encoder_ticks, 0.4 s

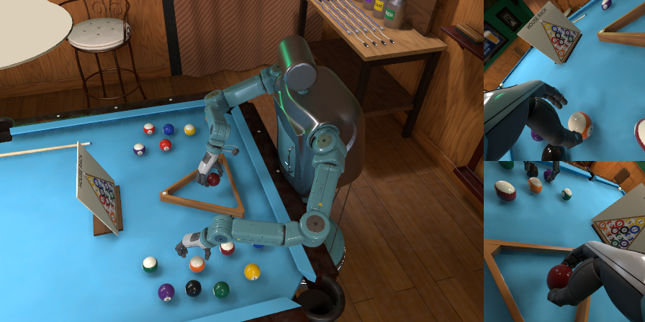R joints 78 13 -74 104 49 -95 62, 463 21 851, -24 -8 -97, 91 32 -26, 51, tips 16 13 124, 21 79 126, 4 79 125. L joints 68 59 -57 85 80 -55 -11, 600 349 838, 0 0 -100, -87 50 0, 63, tips 15 -8 124, 21 -85 126, 4 -86 125. Torso joints 221. Base. Camera 684 1186 2063, -20 -70 -68, -96 27 1
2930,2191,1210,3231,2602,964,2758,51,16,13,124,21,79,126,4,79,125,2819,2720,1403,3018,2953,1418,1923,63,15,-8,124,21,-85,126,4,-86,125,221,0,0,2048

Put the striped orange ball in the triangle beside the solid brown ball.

2898,2185,1183,3207,2563,1000,2753,37,16,27,123,20,69,124,4,74,124,2788,2713,1400,2998,2950,1452,1903,63,15,-7,124,21,-86,126,4,-87,125,221,0,0,2048
